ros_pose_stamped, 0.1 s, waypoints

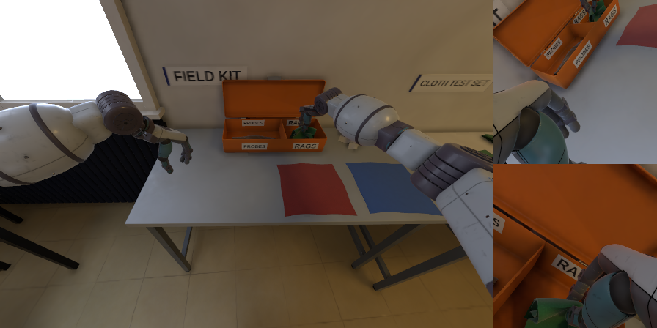R 1003 -306 911, 6 0 -100, 100 0 6, 0, tips 22 51 152, 31 69 155, 6 67 152. L 650 249 993, -12 7 -99, -85 50 14, 49, tips 22 -23 153, 30 -92 155, 6 -93 155. Base. Head 0 45. Camera 196 0 1447, 71 0 -71, 0 -100 0
right_pose: {position: {x: 1.0026, y: -0.3055, z: 0.9108}, orientation: {x: 0.707, y: 0.707, z: 0.022, w: 0.023}}
right_gripper: {position: 0.0000}
right_thumb: {thumb_x: 0.0218, thumb_y: 0.0509, thumb_z: 0.1519}
right_index: {index_x: 0.0307, index_y: 0.0692, index_z: 0.1545}
right_middle: {middle_x: 0.0060, middle_y: 0.0669, middle_z: 0.1523}
left_pose: {position: {x: 0.6502, y: 0.2495, z: 0.9933}, orientation: {x: 0.496, y: -0.865, z: -0.063, w: 0.036}}
left_gripper: {position: 0.0491}
left_thumb: {thumb_x: 0.0216, thumb_y: -0.0230, thumb_z: 0.1531}
left_index: {index_x: 0.0302, index_y: -0.0923, index_z: 0.1550}
left_middle: {middle_x: 0.0058, middle_y: -0.0926, middle_z: 0.1546}
base: {forward: 0.0000, left: 0.0000, turn_left: 0.000}
head: {pan: 0.001, tilt: 0.786}

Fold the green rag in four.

right_pose: {position: {x: 1.0097, y: -0.3061, z: 0.9027}, orientation: {x: 0.707, y: 0.707, z: 0.019, w: 0.020}}
right_thumb: {thumb_x: 0.0237, thumb_y: 0.0688, thumb_z: 0.1445}
right_index: {index_x: 0.0294, index_y: 0.0534, index_z: 0.1483}
right_middle: {middle_x: 0.0058, middle_y: 0.0639, middle_z: 0.1510}
left_pose: {position: {x: 0.6506, y: 0.2493, z: 0.9936}, orientation: {x: 0.496, y: -0.865, z: -0.062, w: 0.036}}
left_gripper: {position: 0.0485}
left_thumb: {thumb_x: 0.0209, thumb_y: -0.0236, thumb_z: 0.1531}
left_index: {index_x: 0.0301, index_y: -0.0917, index_z: 0.1550}
left_middle: {middle_x: 0.0058, middle_y: -0.0917, middle_z: 0.1545}
base: {forward: 0.0003, left: -0.0001, turn_left: 0.000}
head: {pan: 0.006, tilt: 0.777}
